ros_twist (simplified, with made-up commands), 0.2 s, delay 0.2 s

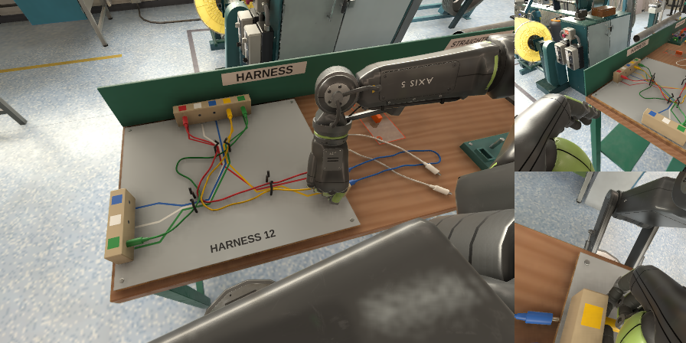R 264 -270 32, 17 -17 -97, -90 38 -23, 0, tips 10 38 104, 18 58 108, 7 45 63, -10 42 56, -22 41 51. L 394 458 257, -34 -51 -79, -77 64 -8, 96, tips 15 12 123, 21 -106 124, 4 -106 125, -13 -107 122, -28 -104 102. Base. Head -23 57. Camera 86 -21 486, 51 -22 -83, -39 -92 0

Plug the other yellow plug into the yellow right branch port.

right_twist: {linear: {x: 0.001, y: 0.026, z: 0.038}, angular: {x: 0.00, y: 0.04, z: 0.16}}
right_gripper: {position: 0.011}
right_thumb: {thumb_x: 0.013, thumb_y: -0.035, thumb_z: 0.009}
right_index: {index_x: -0.006, index_y: 0.028, index_z: -0.003}
right_middle: {middle_x: 0.000, middle_y: -0.005, middle_z: 0.023}
right_ring: {ring_x: 0.004, ring_y: -0.011, ring_z: 0.014}
right_little: {little_x: -0.002, little_y: -0.005, little_z: 0.015}
left_twist: {linear: {x: 0.000, y: -0.002, z: 0.000}, angular: {x: 0.00, y: 0.00, z: 0.00}}
left_gripper: {position: 0.096}
left_thumb: {thumb_x: 0.000, thumb_y: 0.000, thumb_z: 0.000}
left_index: {index_x: 0.000, index_y: 0.000, index_z: 0.000}
left_middle: {middle_x: 0.000, middle_y: 0.000, middle_z: 0.000}
left_ring: {ring_x: 0.000, ring_y: 0.000, ring_z: 0.000}
left_little: {little_x: 0.000, little_y: 0.000, little_z: 0.000}
cmd_vel: {linear: {x: 0.000, y: 0.000}, angular: {z: 0.00}}
head: {pan: 0.00, tilt: 0.00}
